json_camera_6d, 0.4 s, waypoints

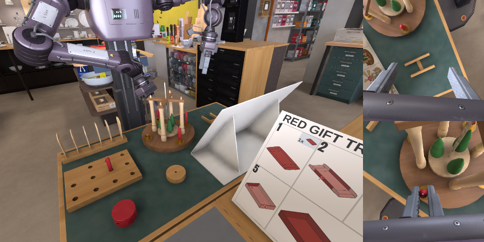R -122 -69 865, 47 83 30, -32 48 -81, 13. L 100 -246 819, -14 86 49, -5 -50 87, 84. Base. Camera 483, -3 -86 -50
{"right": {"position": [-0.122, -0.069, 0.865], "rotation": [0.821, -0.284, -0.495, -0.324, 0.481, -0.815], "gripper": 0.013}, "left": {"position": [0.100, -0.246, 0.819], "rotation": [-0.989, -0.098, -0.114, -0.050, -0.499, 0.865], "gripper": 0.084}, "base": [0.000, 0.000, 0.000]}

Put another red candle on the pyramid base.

{"right": {"position": [-0.122, -0.065, 0.867], "rotation": [0.820, -0.279, -0.500, -0.332, 0.479, -0.813], "gripper": 0.000}, "left": {"position": [0.101, -0.246, 0.819], "rotation": [-0.989, -0.098, -0.115, -0.051, -0.499, 0.865], "gripper": 0.084}, "base": [0.000, 0.000, 0.000]}
